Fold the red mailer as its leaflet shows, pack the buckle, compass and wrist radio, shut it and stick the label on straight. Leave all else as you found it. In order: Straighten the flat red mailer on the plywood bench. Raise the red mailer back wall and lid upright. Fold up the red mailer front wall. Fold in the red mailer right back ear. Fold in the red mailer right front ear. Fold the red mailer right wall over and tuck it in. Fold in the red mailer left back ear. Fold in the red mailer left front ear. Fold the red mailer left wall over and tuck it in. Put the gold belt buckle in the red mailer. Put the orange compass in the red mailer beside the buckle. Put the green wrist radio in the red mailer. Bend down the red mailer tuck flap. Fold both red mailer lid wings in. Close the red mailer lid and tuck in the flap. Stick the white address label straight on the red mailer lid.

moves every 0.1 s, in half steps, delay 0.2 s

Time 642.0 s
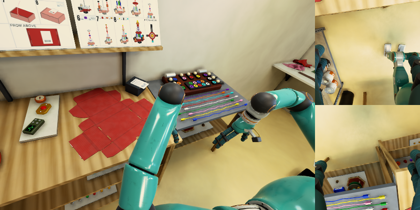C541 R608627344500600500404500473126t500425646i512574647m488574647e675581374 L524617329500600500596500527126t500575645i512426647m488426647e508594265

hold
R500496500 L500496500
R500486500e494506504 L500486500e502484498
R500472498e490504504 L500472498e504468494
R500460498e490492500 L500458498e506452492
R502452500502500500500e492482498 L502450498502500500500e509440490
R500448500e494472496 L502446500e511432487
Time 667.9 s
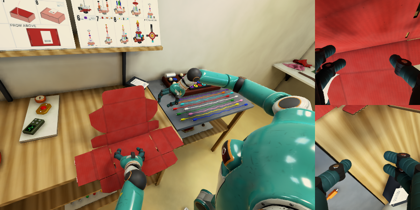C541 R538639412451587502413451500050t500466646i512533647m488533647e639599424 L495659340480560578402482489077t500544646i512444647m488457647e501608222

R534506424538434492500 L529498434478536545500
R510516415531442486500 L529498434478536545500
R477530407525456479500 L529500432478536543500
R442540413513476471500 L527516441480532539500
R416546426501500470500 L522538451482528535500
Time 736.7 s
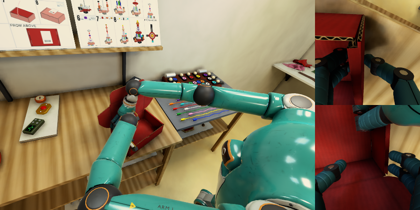C541 R482651368479597484432474431066t500458645i512541647m488540646e569589374 L484665350485598514431500428005t500501643i512479646m488480646e490592269

R502502504 Lt500491495i500504499m500508498
R504502506500498500500 Lt500492496i500503500m500507499
R504502506
R504502506500498500500 Li500502500m500506498
Lm500506498
Lt500493496
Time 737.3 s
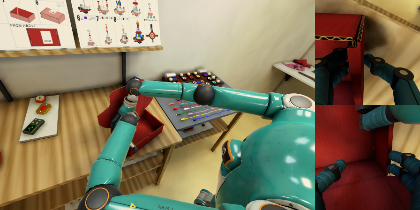C541 R483651369480597484433474431066t500458645i512541647m488540646e569589376 L484665350485598514431500427005t500501643i512479646m488479647e490592269

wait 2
R500506500
R500512502 Lt500493497
R502516504
R504518504
R504524506500500500500
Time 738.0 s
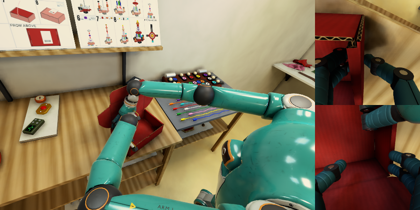C541 R483652370480597484433474430066t500458645i512541647m488540646e569590376 L484665350485598514431500427005t500501643i512478646m488479647e490593269

R506530506
R506534508
R508538508i500496501
R506538506i500494502m500495501
Ri500492502
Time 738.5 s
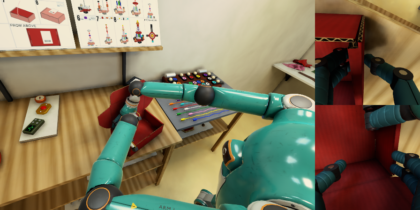C541 R484653370477595481434470431070t500458645i512545645m488544646e571592378 L484665350485598514431500427006t500501644i512478647m488479647e490593269

Ri500489502m500491501
Ri500487502m500489501 L502500502
Ri500485502m500488501
Ri500484502m500486501
Rt500497500i500487502m500490501 Lt500493496m500505499
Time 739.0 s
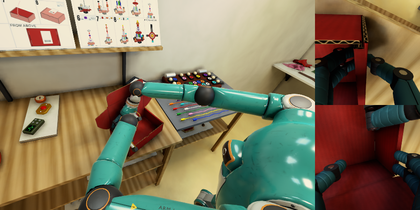C541 R483654370476595479435468431073t500458645i512549646m488548646e572593379 L484665349485598514431500427006t500502644i512478647m488479647e490593269

R506526506m500490501
R506518504t500497500i500488502
R502510502
R502504500
R502498500m500495500
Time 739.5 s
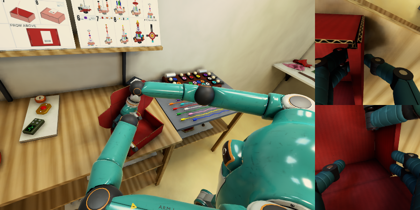C541 R484653371476595479435469431071t500455645i512544647m488543647e572593380 L484665350485598514431500427005t500501644i512478647m488479647e490593269

R502488500i500493500m500498500
R504460504i500494499m500504499e498470510
R506436508i500503499m500506499
R506454506i500508499m500506499
Ri500508499m500504500
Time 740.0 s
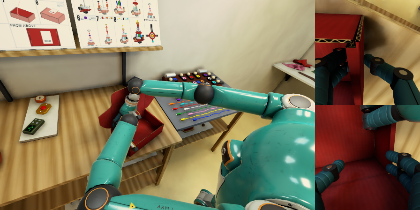C541 R484649371479596483433473431065t500455645i512536648m488538647e571589380 L484665350485598514431500427006t500501643i512478647m488479647e490593269

R500502500i500506499
Ri500503500
R506500504
R533492520 L500500500
R562484539 L502500500
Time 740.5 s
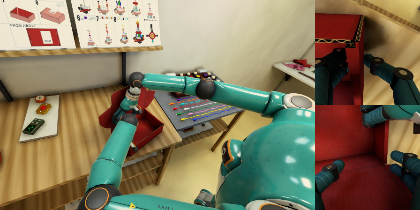C541 R484643371479596483433474430072t500455645i512544646m488544647e571586382 L484665350485598514431500427006t500501643i512478647m488479647e490592269

R583478552 L500500510500502500500
R591476556500498500500 L497500528500508500500
R597476557502494502500 L494500542500512500500
R601478555506488506500e598498581 L494500544498514500500
R605482553510480507500 L494502544498514500500
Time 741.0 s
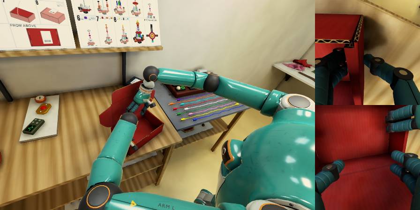C541 R501638382479596484434474430072t500455645i512545647m488544647e587589403 L484665352485598515429500429006t500501643i512478647m488479647e491593271

R607484549515472511500 L494502544500514500500
R607486549519468511500 L494502544502514500500
R607486549519468511500 L492500544500514502500
R604486547519468511500 L494500534500512502500
R607488549521468511500 L499500516
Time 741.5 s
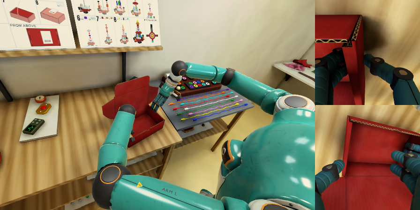C541 R529632397472596491451478416072t500455645i512545647m488544647e617588422 L482665365488598516421500439006t500501643i512477647m488479647e494594282

R607486549523468511500
R606486547523470511500e636450499
R607486549522470509500
R607486551522470509500
R607486551524470507500
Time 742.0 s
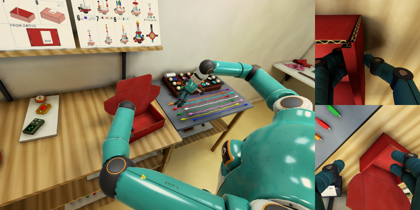C541 R558628410463593500480492402072t500455645i512545647m488544647e652580427 L481664369488598517417500444006t500501643i512477647m488479647e496594286

R607484549526470507500
R582486538520476505500
R539492520
R508500508502498500500
hold
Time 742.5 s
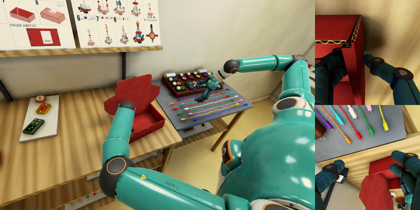C541 R585625423455589509506513401072t500455645i512545647m488544647e684555414 L481664369488598517417500444006t500501643i512477647m488479647e496594286

hold
hold
hold
hold
L500498500
